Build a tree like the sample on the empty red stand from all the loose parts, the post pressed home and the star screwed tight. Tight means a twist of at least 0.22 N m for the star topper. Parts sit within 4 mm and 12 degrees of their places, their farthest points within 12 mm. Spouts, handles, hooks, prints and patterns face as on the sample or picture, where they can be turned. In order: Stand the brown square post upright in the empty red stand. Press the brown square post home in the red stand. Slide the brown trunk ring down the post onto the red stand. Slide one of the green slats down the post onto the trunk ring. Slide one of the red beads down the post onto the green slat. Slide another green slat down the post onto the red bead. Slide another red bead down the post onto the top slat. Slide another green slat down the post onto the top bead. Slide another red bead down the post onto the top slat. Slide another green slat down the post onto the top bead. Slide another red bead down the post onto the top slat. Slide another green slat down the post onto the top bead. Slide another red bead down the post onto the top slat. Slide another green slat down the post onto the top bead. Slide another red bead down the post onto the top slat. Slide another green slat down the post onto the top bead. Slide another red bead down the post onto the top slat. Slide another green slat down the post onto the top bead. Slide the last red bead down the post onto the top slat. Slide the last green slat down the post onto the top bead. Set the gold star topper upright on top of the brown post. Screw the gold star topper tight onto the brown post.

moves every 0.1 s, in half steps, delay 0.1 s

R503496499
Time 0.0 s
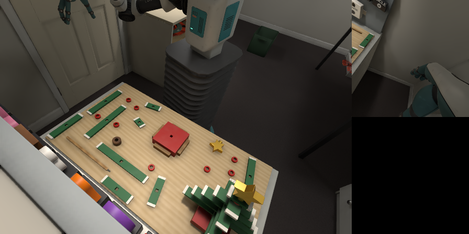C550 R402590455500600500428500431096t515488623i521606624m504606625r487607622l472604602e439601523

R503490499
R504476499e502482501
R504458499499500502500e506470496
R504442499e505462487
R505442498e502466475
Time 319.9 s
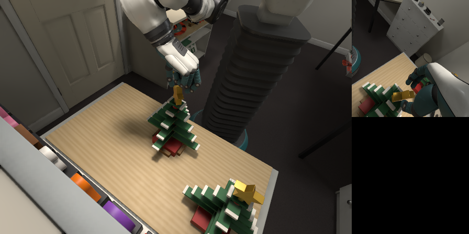C550 R511584348500600500596500473034t515522624i523571625m506571625r490541566l479539560e533548414

R502496505499500502500
hold
hold
R504520501500504500500
R503538503500510500500
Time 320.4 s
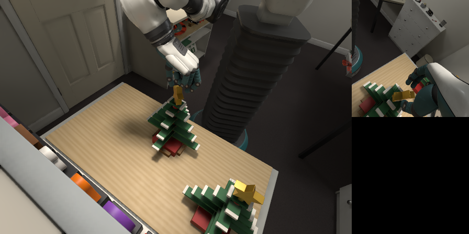C550 R511585348500600500596500473034t515522624i523571625m506571625r490541566l479539560e533549415

R503532503500530500500
R503510503500552500500
R503498503500574500500
R506496502498586499500
R508496501498596499500
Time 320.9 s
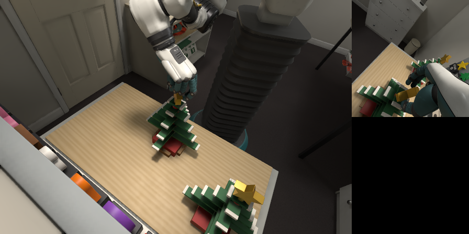C550 R511590349500600500572501431035t514522624i523571625m507573626r490541566l479539560e529565429

R507496498498604499500
R507496498500612500500m500498499
R505496498500616500500
R505496498498616499500t502501500
R503496497497616501500m499497499
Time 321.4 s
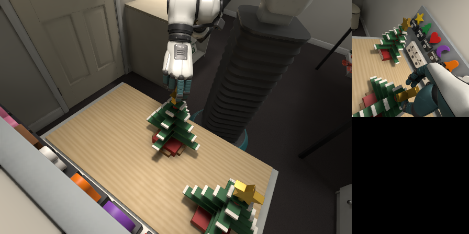C550 R511590348500600500484500401035t514522624i523571625m507573625r490541566l479539560e537580437

R501496498500616500500
R501496498502618501500
R501496498502618501500
R502496501502618501500m500497500
R502496501502618501500
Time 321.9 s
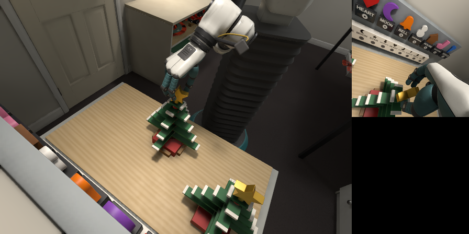C550 R511590347501600499408500461035t515522624i523571625m506572625r490541566l479539560e558580423

R499496502502620501500
R501496503502612501500
R501494503502592501500
R503486503502564501500
R503466503500528500500m500497499
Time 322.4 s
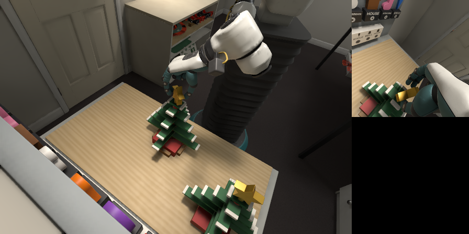C550 R510589347500600500410500544035t515522624i523571625m506572626r490541566l479539560e562563408

R505454504500494500500t501502500
R506466502500464500500
R506488502500438500500t499500500m500501500
R506498502500412500500t499499500m500502500
R504498501502394501500
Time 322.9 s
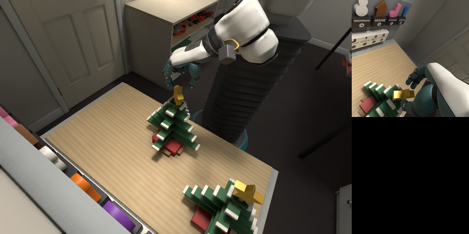C550 R511584347500600500400500510033t515523624i523571625m506570625r490541566l479539560e562570412

R505496504502384501500
R505494504500384500500
R507494505500384500500
R505496504500384500500
R505498504500384500500
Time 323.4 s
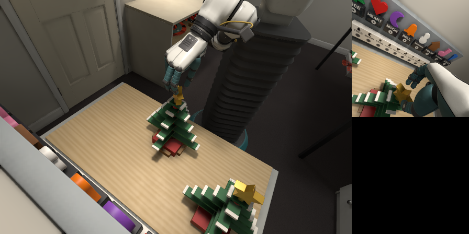C550 R511584347500600500439500420033t515522624i523571625m506571625r490541566l479539560e549581428

R505496504500384500500
R504496506501384498500
R504496506501384498500
R502496505501386498500
R501496504501386498500
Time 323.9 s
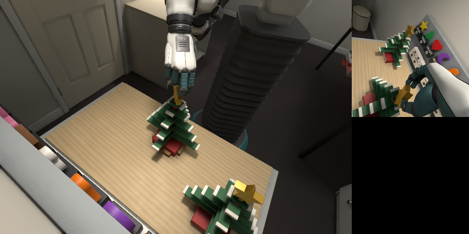C550 R512584348498600501536501407033t515522624i523571625m506571625r490541566l479539560e529571435

R499496504501392496500
R499494504501400498500
R501494504499414497500
R502496505498430499500
R502496505500458500500
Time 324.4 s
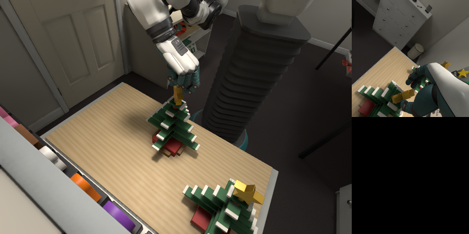C550 R511584349500600500592500462033t515522624i523571625m506571625r490541566l479539560e531553418

hold
hold
hold
hold
R504518501499500502500
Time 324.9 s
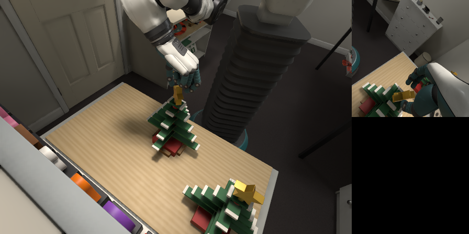C550 R511584349500600500595500468033t515522624i523571625m506571625r490541566l479539560e532550416

R504538501499502502500
R503532503500522500500
R503510503500548500500
R503496503499576502500
R506494502498592499500
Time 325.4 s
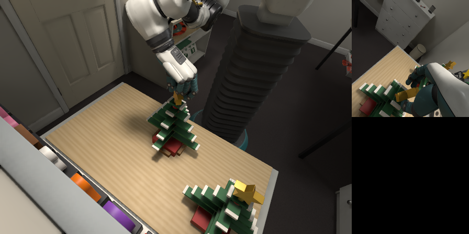C550 R511590348499600501581501442034t514522624i523571625m507572625r490541566l479539560e530562425

R506496500498602499500
R507496498498606499500m500499500
R507496498498610499500
R505496498498614499500
R503496497498616499500t502501500
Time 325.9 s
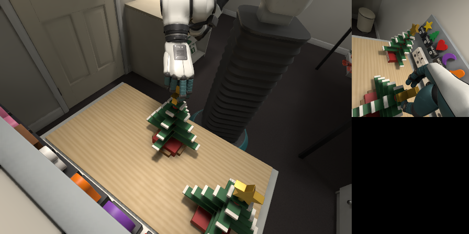C550 R511590348500600500501500400035t514522624i523571625m507573625r490541566l479539560e534578438

R503496497500616500500m499498500
R503496499500616500500m499497500
R501496498502616501500
R500496500502616501500t502501500
R500496500502616501500
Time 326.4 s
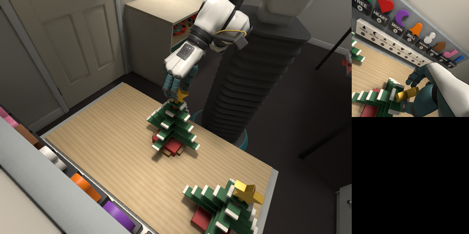C550 R511590347501600499416500446035t515522625i523571625m506572626r490541566l479539560e556582426

R500496500502616501500m500497499
R502496501502616501500
R501496503502604501500
R501496503500584500500
R501482503500552500500t500502500
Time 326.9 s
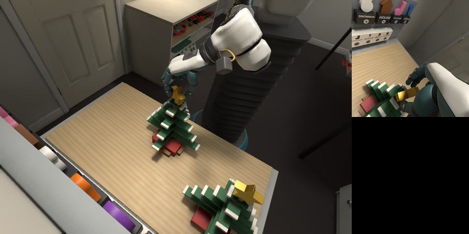C550 R510590347500600500406500534035t516522625i523571625m506572626r490541566l479539560e563567410

R503460503500518500500
R505456504500484500500t500502499m500497499
R506474502500456500500t500501499m500499499
R506492502502430501500t499499500m500502500
R506496502500404500500
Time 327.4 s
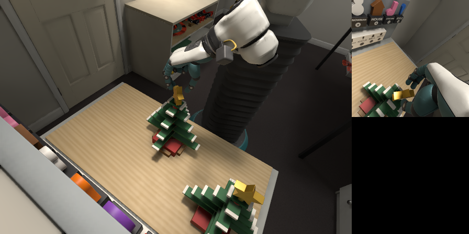C550 R511584347500600500401500517032t515523624i523571625m506570625r490541566l479539560e562568411

R505498504500390500500
R505496504499386502500
R505496504499384502500
R505496504500384500500
R505496504502384501500
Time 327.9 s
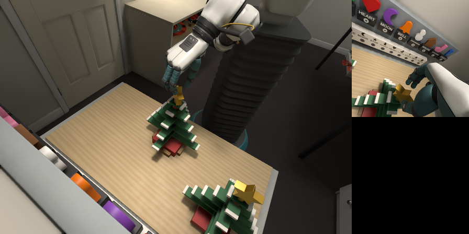C550 R511584347500600500432500426034t515522624i523571625m506571625r490541566l479539560e551581427

R505496504500384500500
R505496504501384498500
R504496506501386498500
R502494505501386498500
R500496506501388498500
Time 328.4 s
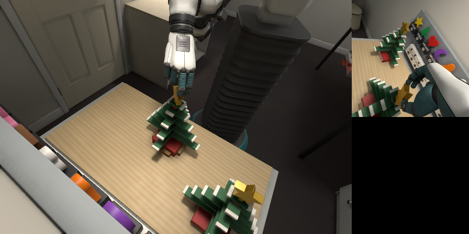C550 R512584348499600501526501404034t515522624i523571625m506571625r490541566l479539560e530573435

R501496504501392498500
R499496504501400498500
R501496504501406498500
R501496504500418500500
R503494503500434500500
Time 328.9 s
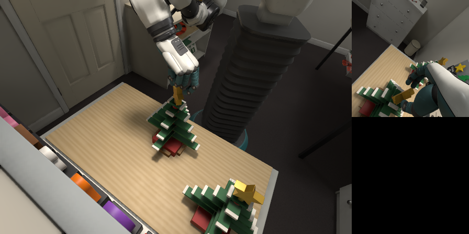C550 R511584349500600500590500457034t515522624i523571625m506571625r490541566l479539560e531555419

R503494503500460500500
hold
hold
hold
hold
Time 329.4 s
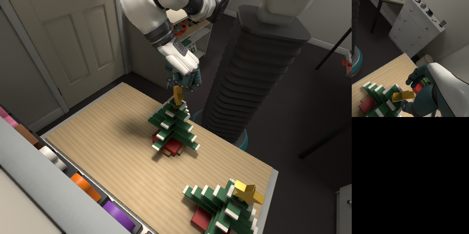C550 R511584349500600500596500473034t515522624i523571625m506571625r490541566l479539560e533548414

R503520503
R503538503500506500500
R503532503500526500500
R501510503499550502500
R503498503499572502500
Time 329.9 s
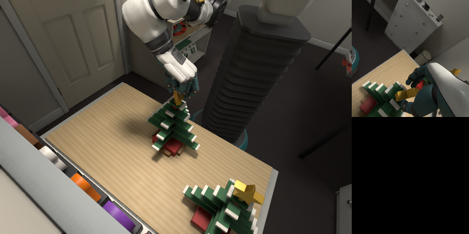C550 R511590348500600500590501457034t515522624i523571625m506572625r490541566l479539560e531556420

R507494505498586499500
R508496503498596499500t501500500
R507496498498604499500
R506496496498612499500m500497500
R505496498498616499500
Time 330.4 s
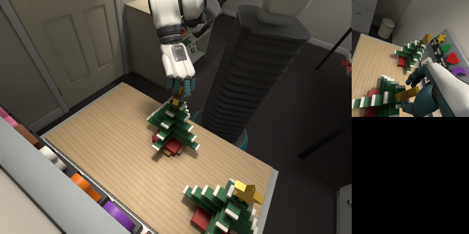C550 R511590348499600500527500404035t514522624i523571625m506573626r490541566l479539560e530574438

R505496498498616499500
R503496497500616500500t502501500
R501496498500616500500m500497499
R501496498500616500500m499496499
R500496500502618501500
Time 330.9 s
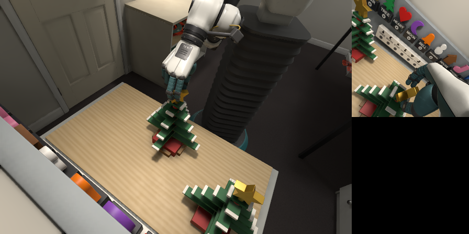C550 R511590347501600499433500426035t515522624i523571625m507572626r490541566l479539560e550583430

R502496501502620501500
R502496501502618501500m500497499
R500496500502618501500t500502500
R499496502502612501500
R501496503502596501500
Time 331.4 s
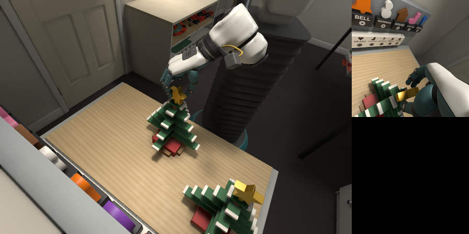C550 R510590347500600499402500519035t515522625i523571625m506571626r490541566l479539560e562571413

R503490503500570500500
R503468503500534500500m500497499
R505454504500498500500
R505464504500466500500
R506486502500440500500t499500500m500501500
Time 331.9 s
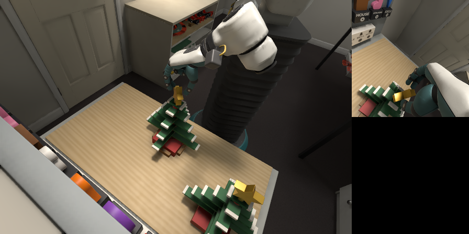C550 R510584347500600499408500538032t515523625i523571625m506569625r490541566l479539560e562564408

R504498501502414501500m500502501
R504498501502396501500t500499500m500502501
R505496504500386500500t500499500
R507496505500382500500m500501500
R507496505500384500500
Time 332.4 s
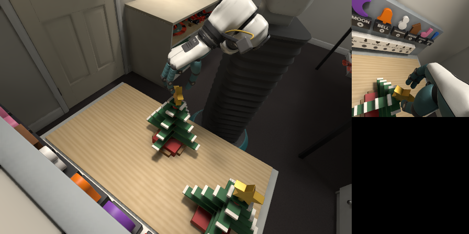C550 R511584347500600500412500453034t515522625i523571625m506571626r490541566l479539560e557579422

R505496504500384500500
R505496504500384500500
R505496504500384500500
R504496506501384498500
R504496506501384498500
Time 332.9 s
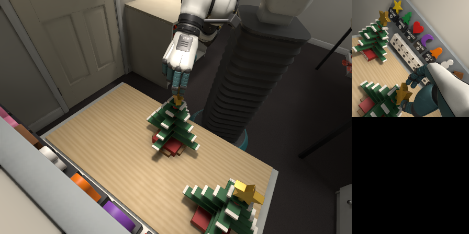C550 R511584348499600501494501400034t515522625i523571625m506571625r490541566l479539560e535577436

R502496505501384498500
R501496504501386498500
R499496504501392498500
R499496504501398498500
R501496504501412498500
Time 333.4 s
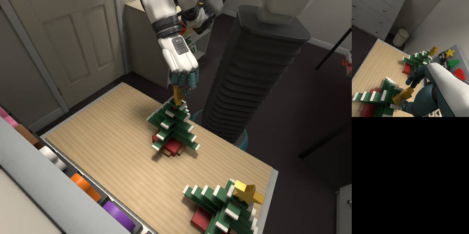C550 R511584349499600500579501439034t515522625i523571625m506571625r490541566l479539560e529561425

R503494503500430500500
R502494505500458500500
R502494505500482500500
hold
R503496503
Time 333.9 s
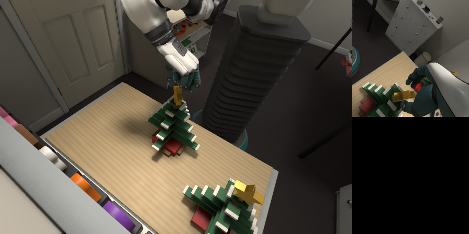C550 R511584349500600500595500468034t515522625i523571625m506571625r490541566l479539560e532550416

hold
R504506501
R504528501
R504536501500512500500
R504522501499534502500
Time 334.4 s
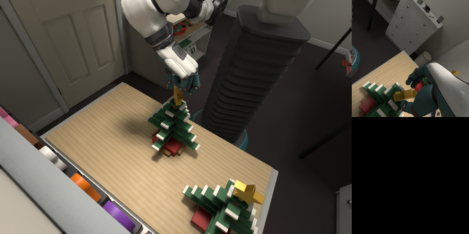C550 R511589349500600500594500466034t515522625i523571625m506571625r490541566l479539560e532553417

R503504503497560501500
R505496504498580499500
R506496502498592499500
R506496500498600499500
R507496498498606499500m500498499
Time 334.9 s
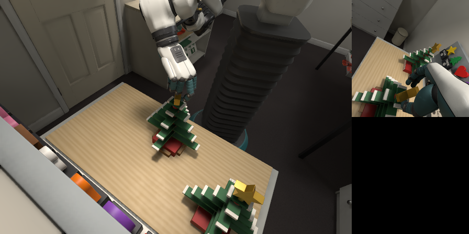C550 R511590348499600500551500414035t514522625i523571625m507573626r490541566l479539560e529571435

R505496498498608499500t502501500
R505496498498608499500m499497499
R503496497500608500500
R503496497500602500500
R503494499500586500500t502501499m500497499
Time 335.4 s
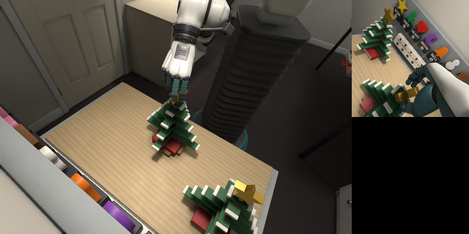C550 R511590347500600499462499408035t514522625i523571625m506573625r490541566l479539560e543582435

R502494501500564500500m500497499
R502496501502536501500m500496499
Rt502502500
hold
hold
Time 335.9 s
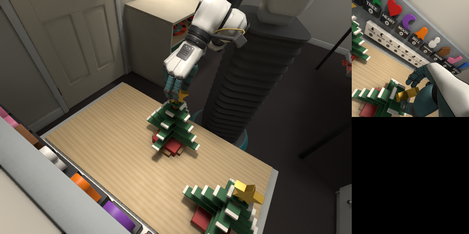C550 R511590347500600500436500423034t516522624i523571625m506572625r490541566l479539560e550583431

R504496501500510500500
R504496501500522500500m500497500
R504496501500528500500
R504496501500530500500
R502496501500530500500
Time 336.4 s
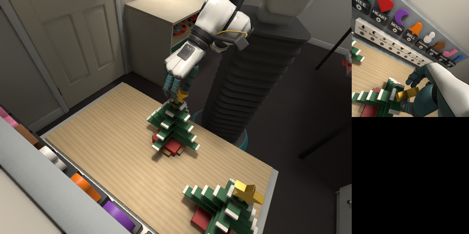C550 R511590347500600499424500435034t516522624i523571625m506572626r490541566l479539560e554583428

R502496501499530502500t500502501
R501496503499530502500
R503498503500530500500m500496499
R501498503502528501500m500496498
R501498503502528501500t503503499
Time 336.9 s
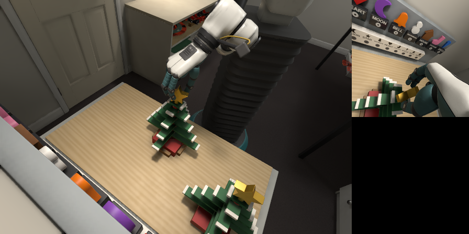C550 R511590347500600499410500456035t513521625i523571625m507572626r490541566l479539560e558581424

R501498503500530500500
R501496503500532500500
R501496503500530500500t504504499m498495498
R501496503500530500500t505504499
R501496503499530502500t506504500m498494499
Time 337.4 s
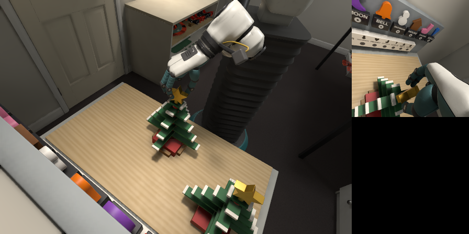C550 R511590347500600500402500480036t512521624i523571625m507573625r490541566l479539560e561578419

R503496503499530502500t507505500m498494499
R503496503500520500500t508506500
Rt509506499m497493498
Rt510506499
hold
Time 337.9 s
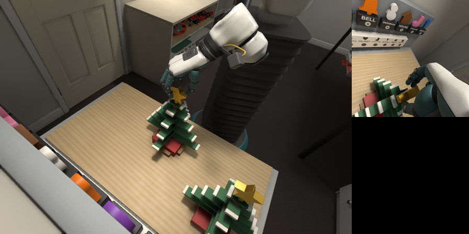C550 R511590347500600500400500493036t512521624i523571625m506573625r490541566l479539560e562576417

Rt510507499
Rm499493498
R503496503500506500500t510507499
R503496503500514500500t511507499m499492498
R503496503500514500500t511508499
hold
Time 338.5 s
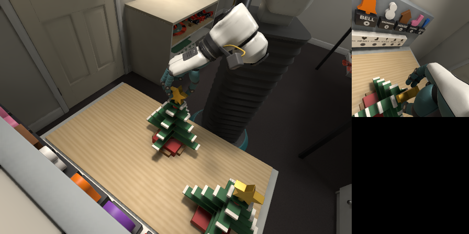C550 R511590347500600500400500497036t513521624i523571625m507573625r490541566l479539560e562575416

R503496503500498500500t512509499m497491498
Rt513509499
Rt513509499
hold
Rt514510499m498490497
R501496503500500500500t514498500i500511500m497502499
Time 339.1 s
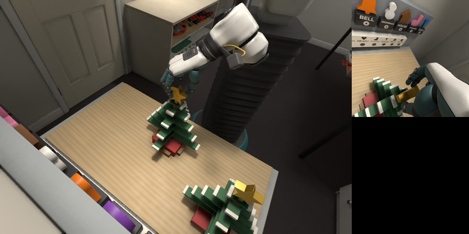C550 R511590347500600500400500495036t513521625i523571625m506573626r490541566l479539560e562575417

R503496503500494500500t516483500i500523500m496517499
R503492503500488500500t517468498i500529500m495534499
R503486503500482500500t509467495i500521499m496534497
R501472503500480500500t492482497i500511498m502518499
R502452501500482500500t487496499m504503500
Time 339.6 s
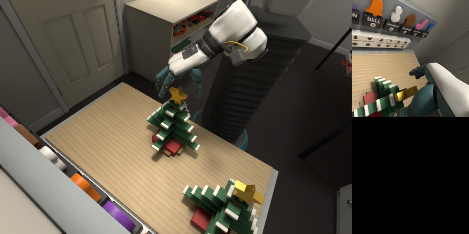C550 R511588347500600500402500482096t527486622i524603625m502610624r490541566l479539560e561576418

R510432495498488499500t488502501i500503499m504497501
R524420485500494500500m502497501
R544418473
R561428460
R572442454
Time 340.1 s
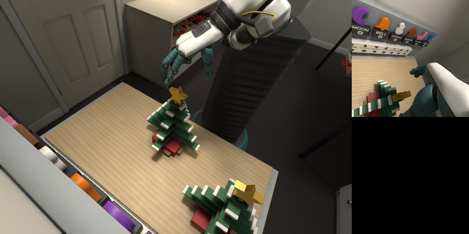C550 R518570342500600500403500476096t515488623i524605624m506606625r490541566l479539560e565567409

R577454451
R569464455
R555474467
R535482479
R518490492
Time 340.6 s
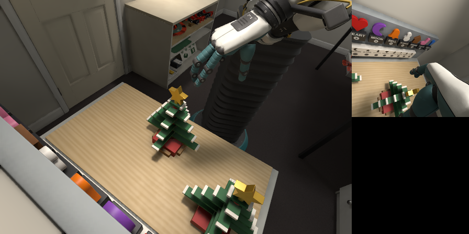C550 R533562332500600501403500477096t515488623i524605624m506606625r490541566l479539560e576557402

hold
hold
hold
hold
hold
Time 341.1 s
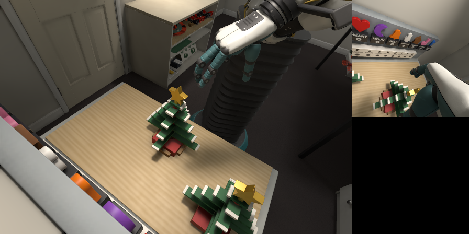C550 R533562331500600500403500477096t515488623i524605624m506606625r490541566l479539560e576557402

hold
hold
hold
hold
hold
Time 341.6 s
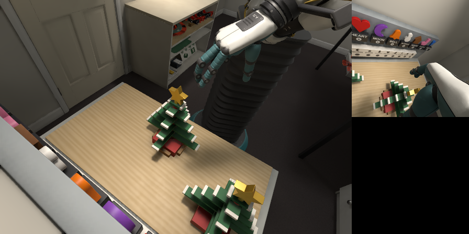C550 R533562331500600500403500476096t515488623i524605624m506606625r490541566l479539560e576557402

done
